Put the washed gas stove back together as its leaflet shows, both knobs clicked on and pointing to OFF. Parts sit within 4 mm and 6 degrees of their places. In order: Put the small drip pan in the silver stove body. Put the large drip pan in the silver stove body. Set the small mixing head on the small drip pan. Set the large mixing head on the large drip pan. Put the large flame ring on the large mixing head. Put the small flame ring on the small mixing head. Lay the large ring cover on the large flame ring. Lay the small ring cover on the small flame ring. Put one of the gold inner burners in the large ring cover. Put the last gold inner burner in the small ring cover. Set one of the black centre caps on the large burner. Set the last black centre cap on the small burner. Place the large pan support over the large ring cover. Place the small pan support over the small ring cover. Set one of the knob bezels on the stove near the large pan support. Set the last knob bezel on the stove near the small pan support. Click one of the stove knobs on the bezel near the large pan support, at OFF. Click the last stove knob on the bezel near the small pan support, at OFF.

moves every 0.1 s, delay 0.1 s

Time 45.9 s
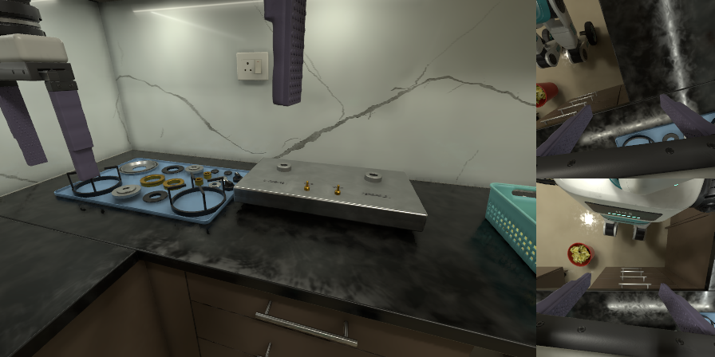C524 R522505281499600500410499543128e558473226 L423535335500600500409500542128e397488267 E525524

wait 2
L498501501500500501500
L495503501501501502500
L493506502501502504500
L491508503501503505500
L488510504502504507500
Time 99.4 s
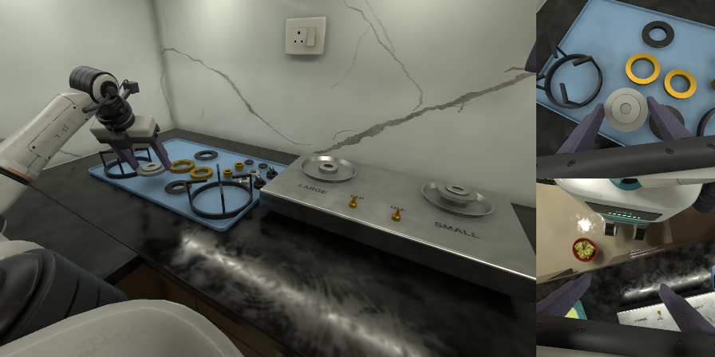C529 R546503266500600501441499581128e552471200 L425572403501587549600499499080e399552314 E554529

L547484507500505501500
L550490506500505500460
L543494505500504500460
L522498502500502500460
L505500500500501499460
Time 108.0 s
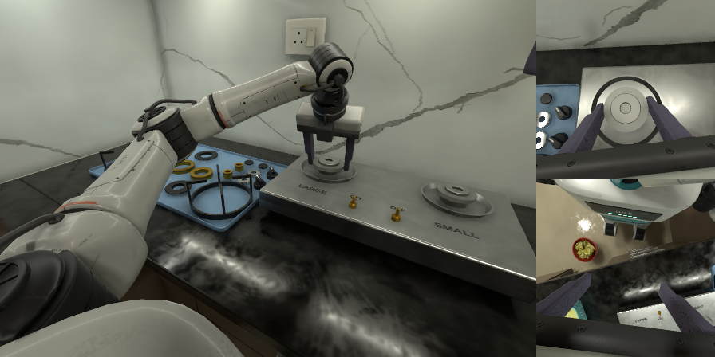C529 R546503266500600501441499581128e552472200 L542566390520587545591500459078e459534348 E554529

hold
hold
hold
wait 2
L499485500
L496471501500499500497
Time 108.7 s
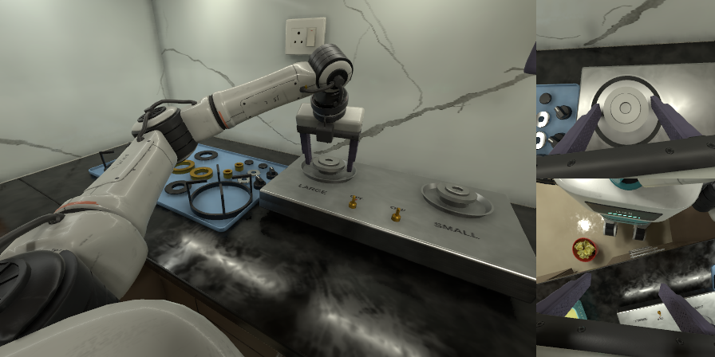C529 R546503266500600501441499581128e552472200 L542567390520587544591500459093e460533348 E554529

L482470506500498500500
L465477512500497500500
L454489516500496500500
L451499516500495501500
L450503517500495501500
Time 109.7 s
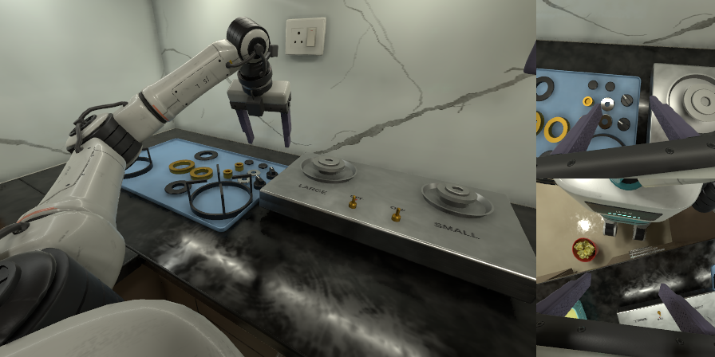C529 R546503266499600501441499581128e552471200 L498557405514587547596500473090e431537342 E554529

L450504517500496500500
L450504517500496500500
L450504516500495500500
L450504516500495501500
L449504517500495501500
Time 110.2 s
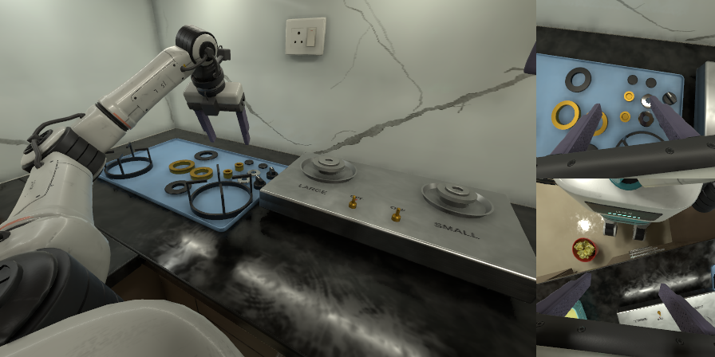C529 R546503266499600501441499581128e552471200 L471559414510587548598500481090e419541335 E554529

L450504517500495500500
L450505517500495500500
L451508516501495500500e491505493
Re499502502 L455516515501496500500e490508492
L461524513500496501500
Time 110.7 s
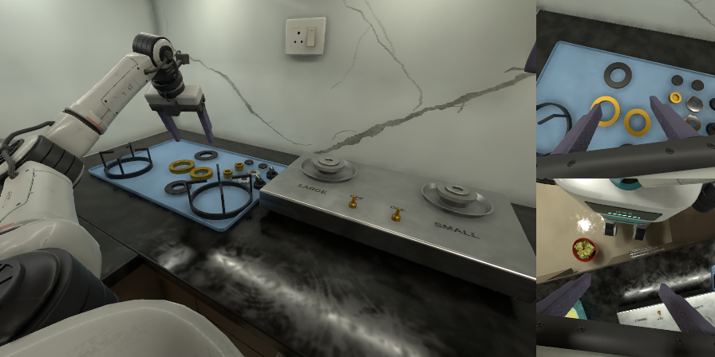C529 R546502266500600501441499581128e551472200 L443562423506587548599499489090e414543331 E554529

L474529509
L487529504501498500500
L495518501
hold
hold
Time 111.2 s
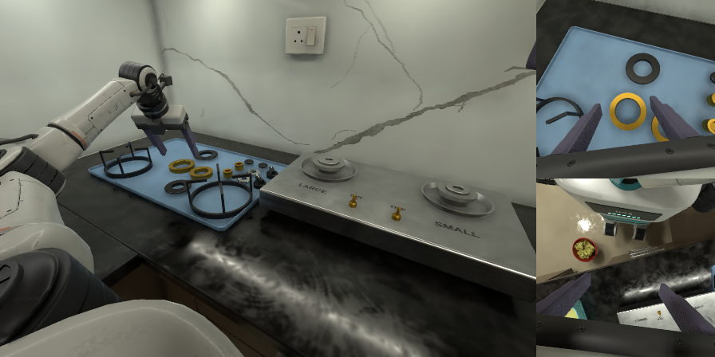C529 R546502266500600501441499581128e551472200 L433575426504587549600500493090e409544327 E554529

hold
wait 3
L501500501
hold
hold
hold
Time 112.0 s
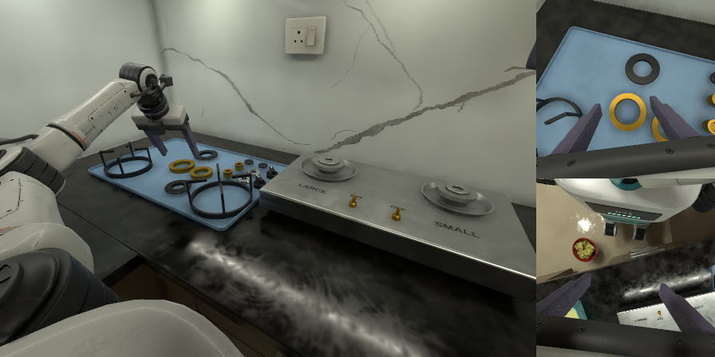C529 R546502266500600501441499581128e551472200 L433575426504587549600500493090e410544327 E554529

L500509499
L500518499
L499520500
L499517500
L500512500e500505499
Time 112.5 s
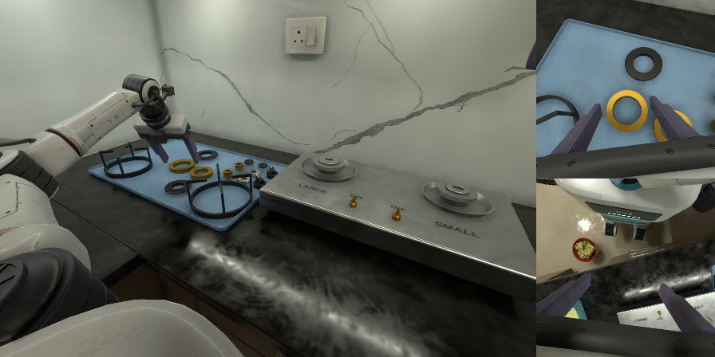C529 R546502266500600501441499581128e551472200 L433582426503587549600500493090e408545325 E554529

L500507500e500505500
hold
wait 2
L500500500500500500460
L500500500500500500460
L500500500500500500460
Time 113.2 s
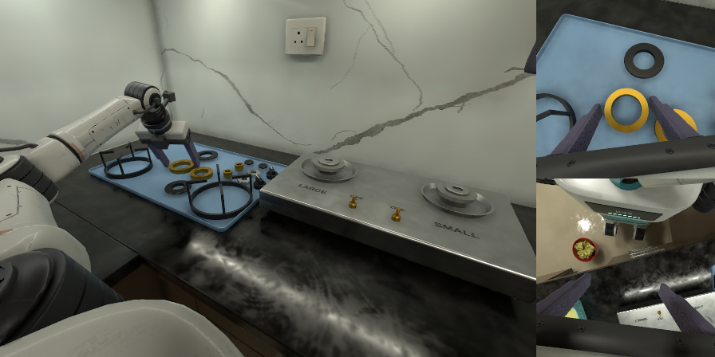C529 R546503266500600501441499581128e552472200 L433585426504587549600500493090e407547325 E554529

hold
L500500500500500500490
L500500500500500500490
L500500500500500500490
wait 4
L502486499
L505471498500501500500
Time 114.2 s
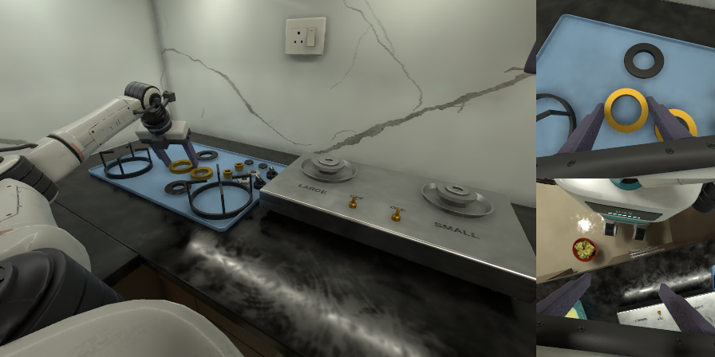C529 R546503266500600500441499581128e552471200 L434582426504587549600500493079e408546325 E554529

L517463495500502501500
L530464491500503501500
L540472487500504500500
L545481485500504500500
L548487484500504500500
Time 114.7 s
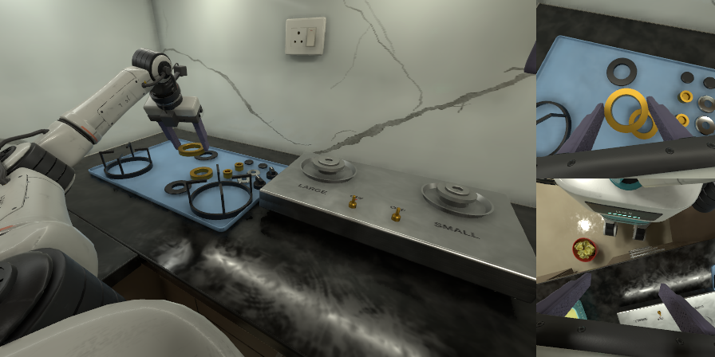C529 R546503266500600500441499581128e552472200 L450566421506587548599501487079e413543331 E554529

L549490484500505499500
L549491484499505499500
L549491484499505500500
L550491484500504500500
L550490484500504500500
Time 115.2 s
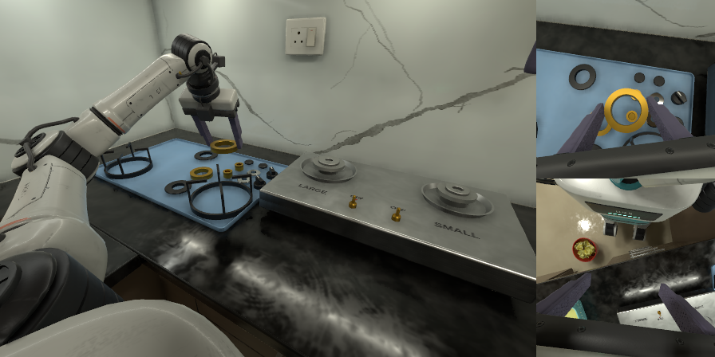C529 R546503266500600500441499581128e551471200 L478561412510587548598500479079e422540337 E554529

L549490483500505500500
L549491483500505499500e524489511
L549491484500505499500
L549490484500505500500
L549491484500504500500
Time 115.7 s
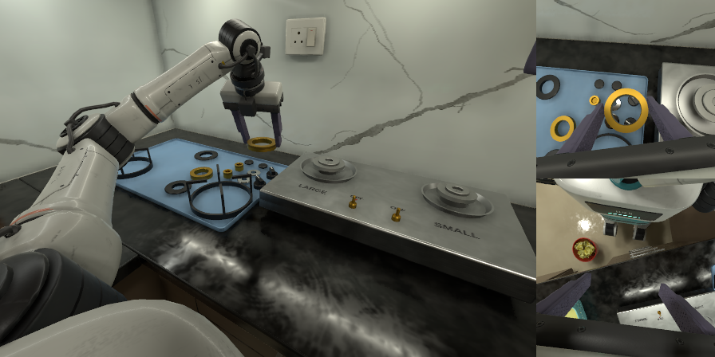C529 R546503266500600500441499581128e552471200 L505556403514588546596500471079e436535344 E554529

L549491484500504499500
L549491484500505500500
L549491484500505500500
L549493484501504499500
L546498484501504499500
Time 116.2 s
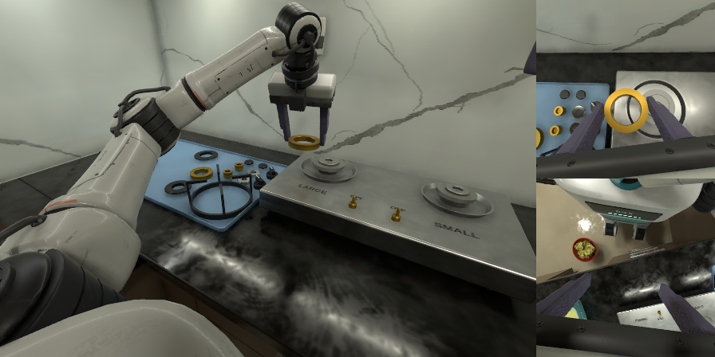C529 R546503266500600500441499581128e551471200 L532552394518588545593500463079e456529347 E554529

L534509488500504500500
L520517493e507501500
L509513498
L502503499
hold
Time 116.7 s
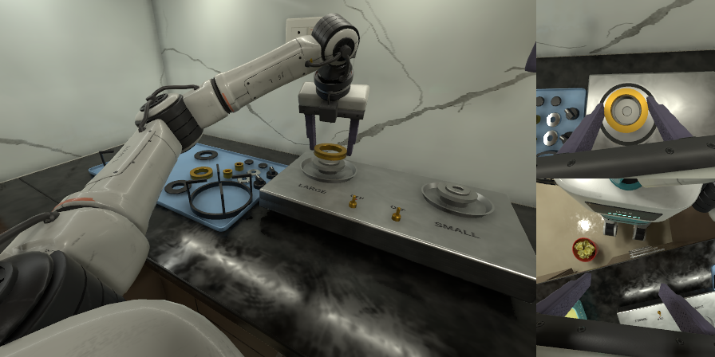C529 R546502266500600501441499581128e551472200 L543557390519588544592500460079e462529348 E554529

hold
hold
hold
L499500500
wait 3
L500504500
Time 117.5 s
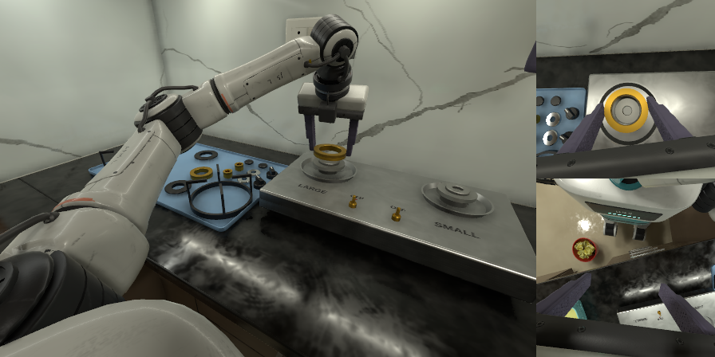C529 R546502266500600500441499581128e551472200 L542557390519588544592500460079e462529348 E554529

L500509499
L500510499
L500507500
L500506500
L500506500
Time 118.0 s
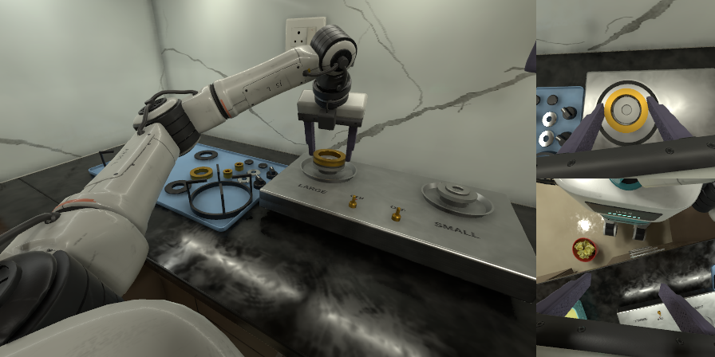C529 R546502266500600501441499581128e551472200 L542561390519588544592500460079e461531348 E554529

hold
hold
hold
L500502500500500500513
hold
hold
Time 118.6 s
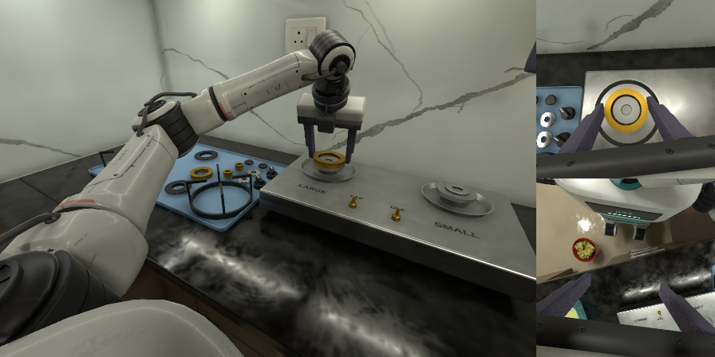C529 R546502266500600501441499581128e552472200 L542562390520587545592500460079e460531348 E554529

hold
hold
hold
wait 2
L498484500500501500500
L494469501500501500487
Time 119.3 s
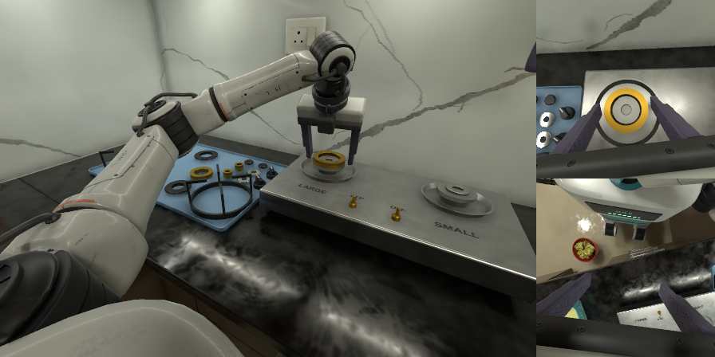C529 R546502266500600500441499581128e551472200 L542560390520587544591500459092e460530348 E554529

L480467505500502500500
L465475509500503500500
L453488513500504500500
L449499513500504500500
L448506514500504501500
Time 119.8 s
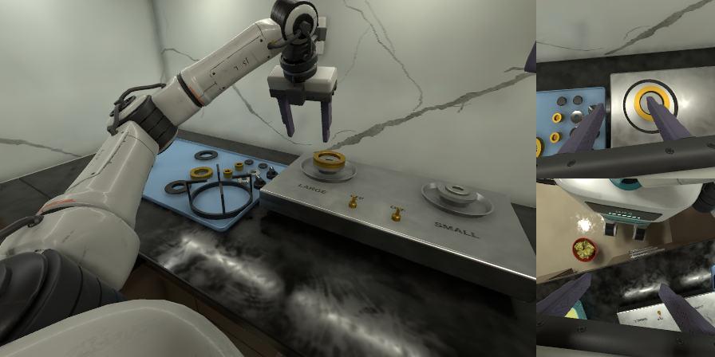C529 R546502266499600501441499581128e552472200 L522549395523587543589500454079e447531346 E554529

L449509514500504501500
L449510513499504500500
L448509513499504500500
L448509513500504500500
L449509514500504501500
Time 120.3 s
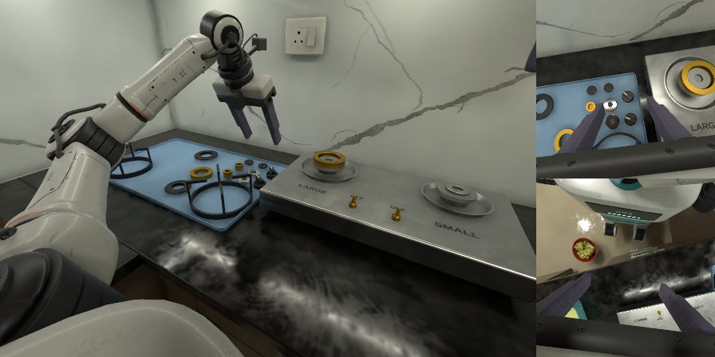C529 R546502266499600501441499581128e552472200 L494554403526587541585500447079e426538339 E554529

L449509514500504501500
L448510514500503500500
L448511513500503500500
L450513513500504500500
L454520512500504500500
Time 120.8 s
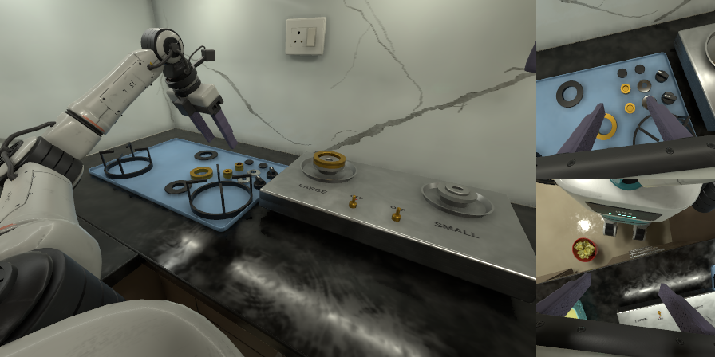C529 R546502266499600501441499581128e552472200 L466560410529587539580500440079e413543331 E554529

L460528510500503501500e486510486
L473532507500502501500e488510487
L487531504e490508489
L495519501
L498506500500500500500
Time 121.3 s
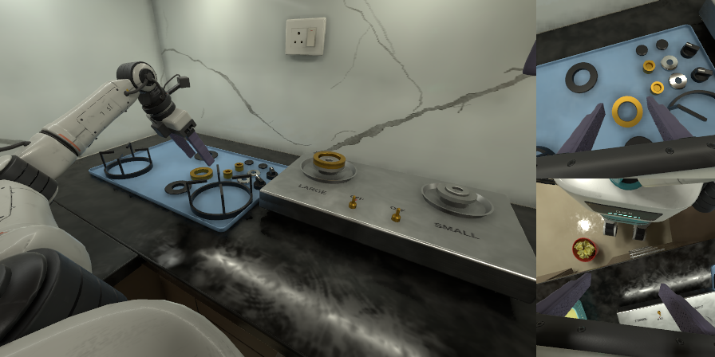C529 R546503266500600501441499581128e552471200 L453575413530588538578500438079e407547324 E554529

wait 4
L501500500
hold
L501500500
hold
hold
hold
L500509500
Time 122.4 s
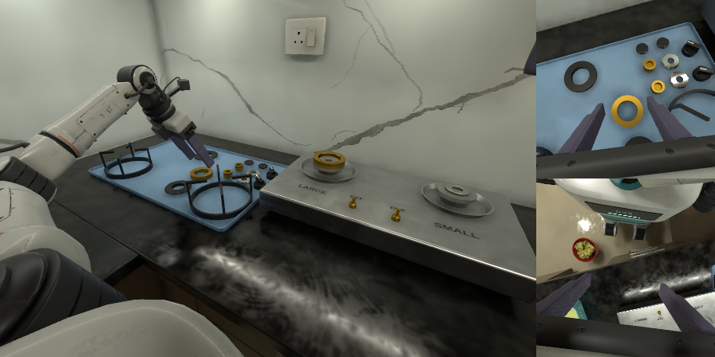C529 R546503266500600501441499581128e552471200 L453575413530588538578500437079e407547325 E554529

L500518500
L500520500
L500517500
L500512500
L500507500
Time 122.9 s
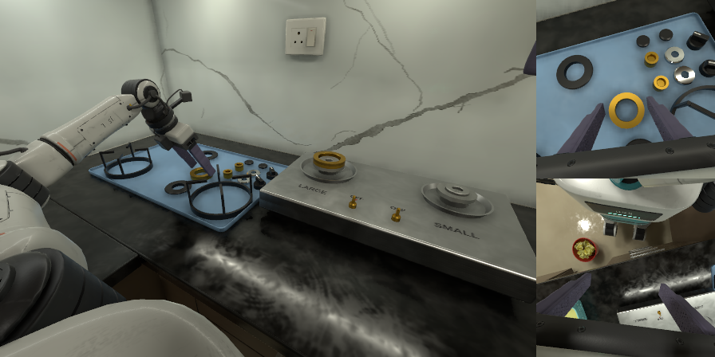C529 R546503266500600501441499581128e552471200 L453584414530588538578500437079e405548322 E554529

L500503500
hold
hold
L499500500500500500460
L499500500500500500460
L500500500500500500460
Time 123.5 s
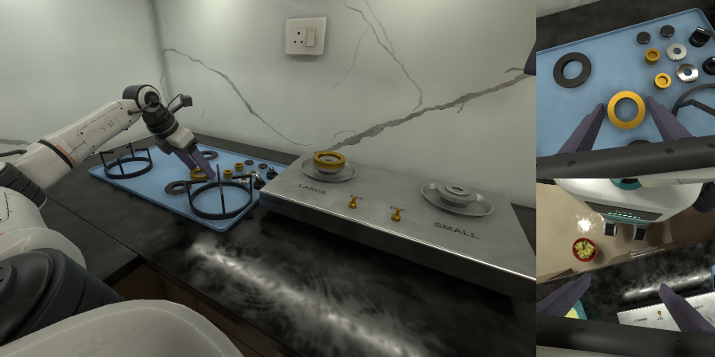C529 R546503266500600501441499581128e552471200 L453585414530587538578500437071e405548322 E554529

L500500500500500500460
L500500500500500500490
L500500500500500500490
L500500500500500500490
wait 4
L501484500
L503468499
L509456496500501500500
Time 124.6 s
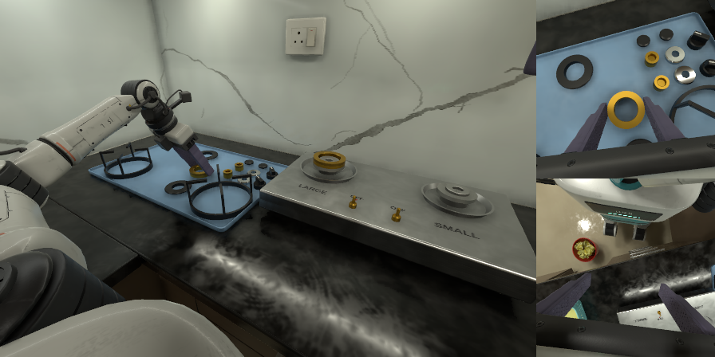C529 R546503266500600500441499581128e552471200 L454578413531587537578500437066e406547324 E554529

L515452494
L525455490500501500500
L534461487
L541469484501502500500
L544476483
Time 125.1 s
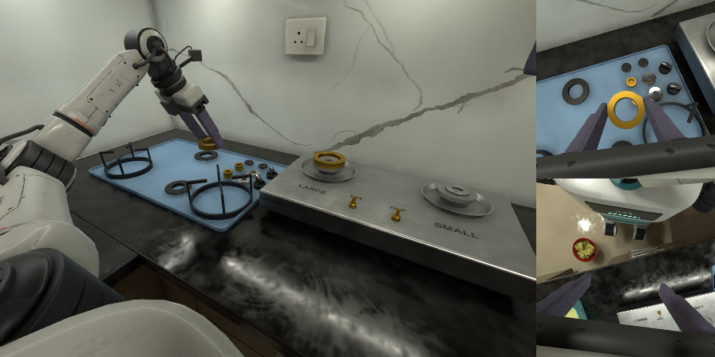C529 R546503266500600500441499581128e552471200 L469556407531587537576500436066e415542332 E554529

L547482482500502500500
L549487480499502500500
L550492480499502500500
L550495480500502500500
L551497480500502499500
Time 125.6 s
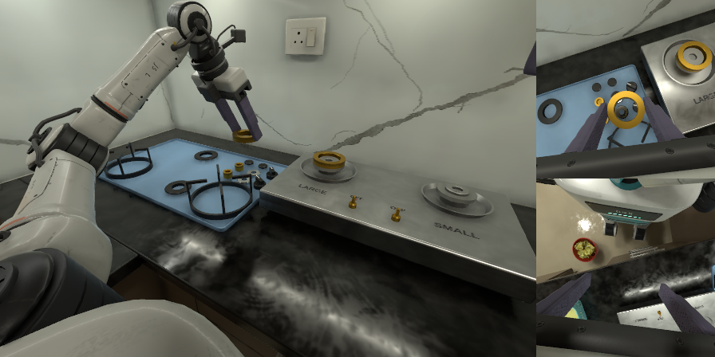C529 R546503266500600500441499581128e552471200 L495549397532588536575501433066e426538339 E554529

L551498480500502499500e523490510
L550499480500502500500e525489510
L550499480500502500500e526489509
L550501480500502500500
L550500480500502499500
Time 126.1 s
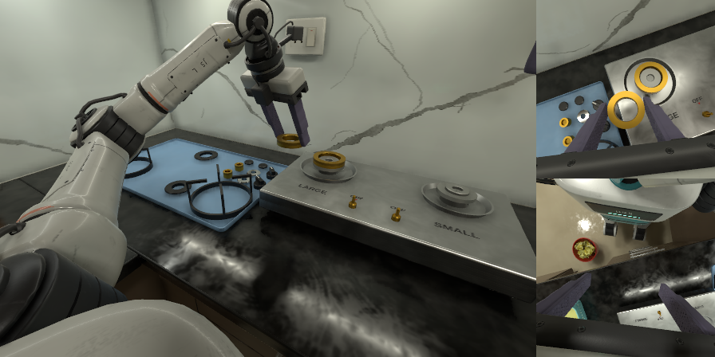C529 R546503266500600500441499581128e552471200 L523549386533588535572501431066e441532345 E554529

L550500479500502499500
L550500480
L551500480500502500500
L551500480
L550500480501502499500
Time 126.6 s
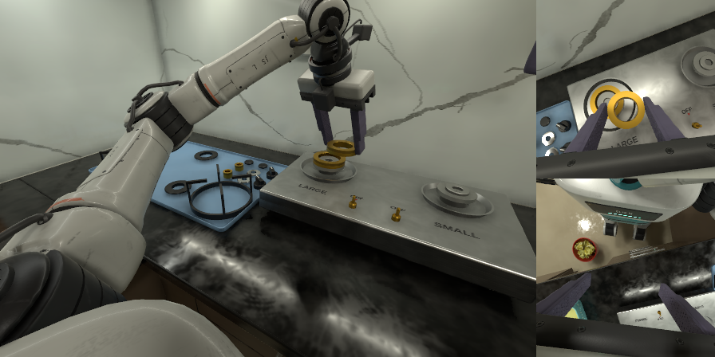C529 R546503266500600500441499581128e551471200 L551549374534588534570500429066e463527347 E554529

L550500480501502499500
L550500480500502499500
L550499479
L550499480501502500500
L550500480501502500500
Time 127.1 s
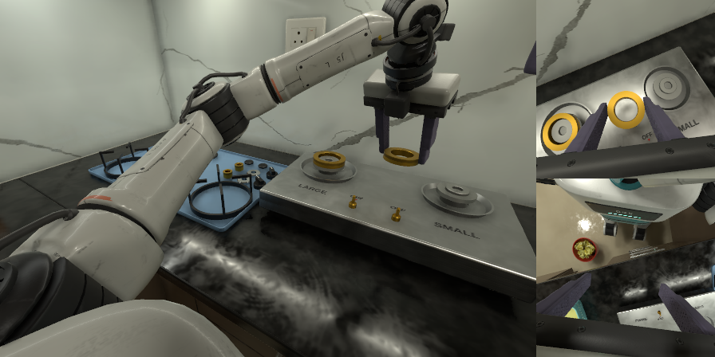C529 R546503266500600500441499581128e551471200 L579550363535588533568500426066e488523342 E554529

L549503480500502499500
L546507482
L534515487501501499500
L521521492501501499500
L509515497
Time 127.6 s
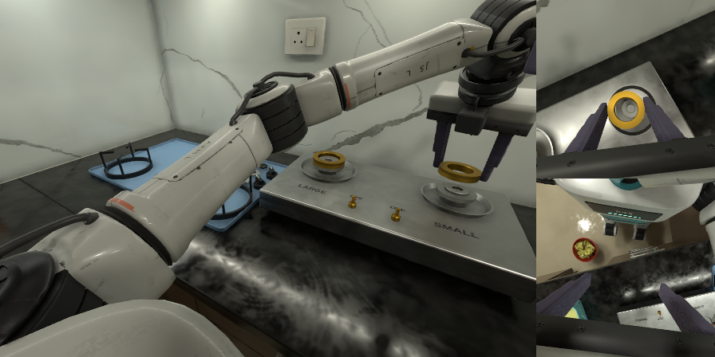C529 R546503266500600501441499581128e551471200 L600556355536587532566500425066e505523334 E554529

hold
hold
hold
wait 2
L500504500
L499509500
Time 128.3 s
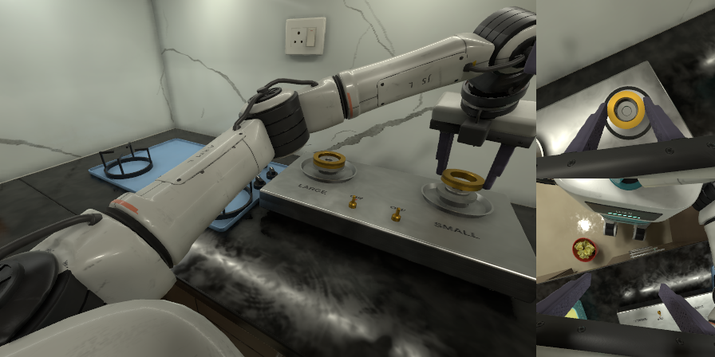C529 R546503266500600501441499581128e552472200 L601558355537587532566500425066e505525334 E554529

L499510500
L500508500
L500506500
L500505500
L500503500
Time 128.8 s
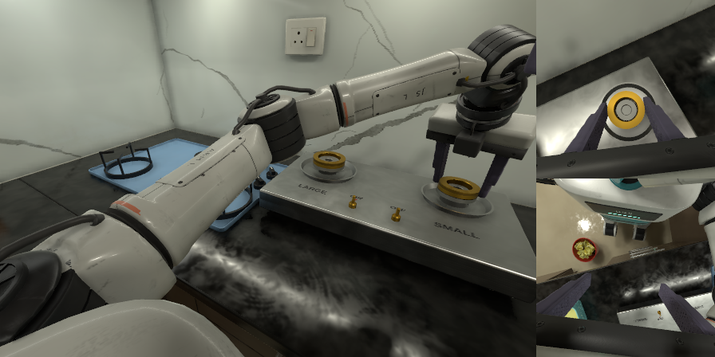C529 R546503266500600501441499581128e552472200 L601562355537587532566500425066e504527335 E554529

hold
hold
L500502500500500501513
hold
hold
hold
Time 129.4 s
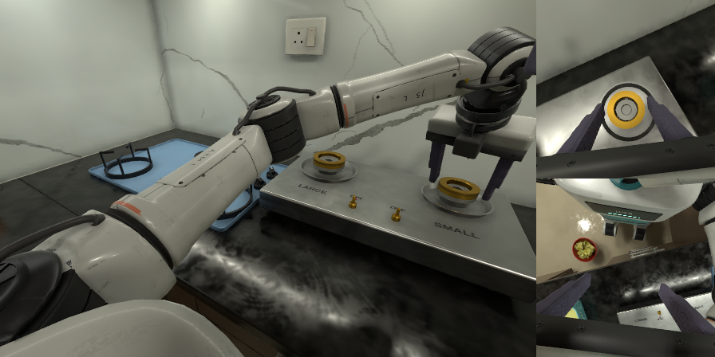C529 R546503266500600501441499581128e552472200 L601563355536588532566500425079e505527335 E554529

hold
hold
L499484501500499500500
L496469503500497499515
L486463512500493499500
L475468524500488500500
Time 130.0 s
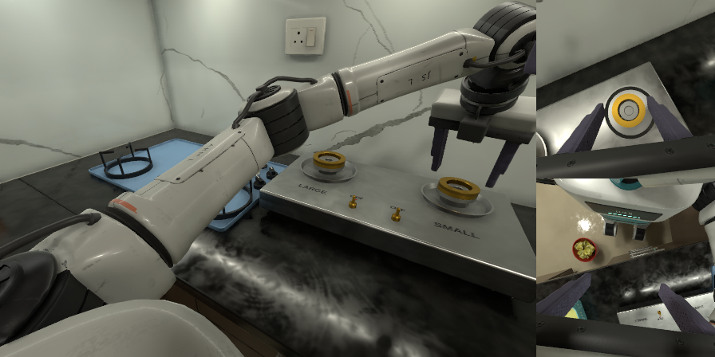C529 R546503266500600501441499581128e551472200 L598552357535587534570500428080e505522334 E554529

L466480533501485500500
L461493536501485500500
L459501538501485500500e471499514
L458506537501485500500
L457507535501486500500
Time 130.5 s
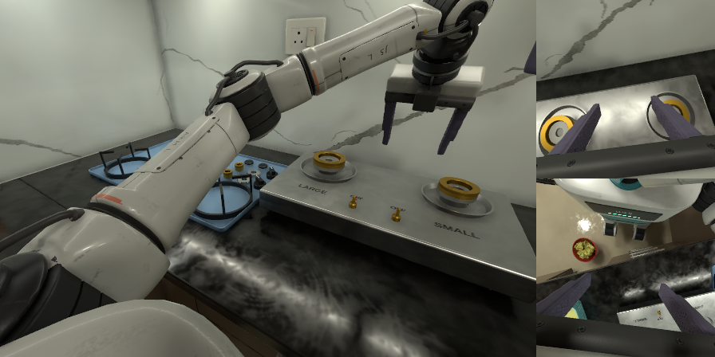C529 R546503266500600501441499581128e552471200 L577548376525586544587500451094e492519340 E554529

L457508535500487500500
L457507535501488500500
L456507534501488500500
L455507532501489500500
L455507532501489500500
